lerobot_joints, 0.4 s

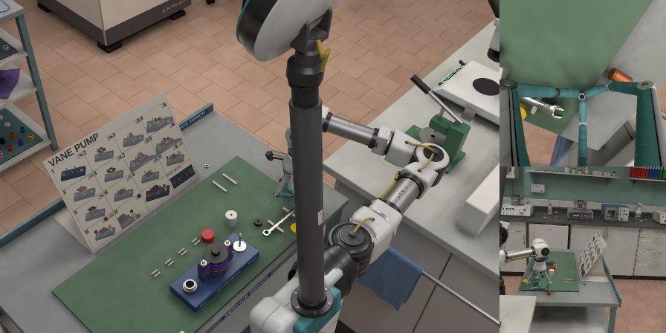R joints 99 92 -82 116 -87 95 -67, 405 -417 -7, 0 0 -100, 2 -100 0, 11, tips 0 -13 167, 9 5 168, -10 6 167. Torso joints 210. Camera -281 596 1375, 45 -53 -72, -73 -68 5
{"j1.pos": 98.7, "j2.pos": 92.1, "j3.pos": -81.8, "j4.pos": 115.8, "j5.pos": -87.3, "j6.pos": 95.4, "j7.pos": -67.3, "grip.pos": 6, "thumb_x.pos": 0.0, "thumb_y.pos": -12.9, "thumb_z.pos": 167.3, "index_x.pos": 9.1, "index_y.pos": 4.8, "index_z.pos": 167.6, "middle_x.pos": -10.2, "middle_y.pos": 6.0, "middle_z.pos": 167.3, "t1.pos": 210.4}

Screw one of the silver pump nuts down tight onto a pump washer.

{"j1.pos": 100.0, "j2.pos": 91.6, "j3.pos": -79.8, "j4.pos": 115.5, "j5.pos": -86.0, "j6.pos": 98.5, "j7.pos": -66.9, "grip.pos": 5, "thumb_x.pos": 0.0, "thumb_y.pos": -11.6, "thumb_z.pos": 167.0, "index_x.pos": 7.7, "index_y.pos": 3.9, "index_z.pos": 167.0, "middle_x.pos": -9.2, "middle_y.pos": 4.7, "middle_z.pos": 166.8, "t1.pos": 210.6}
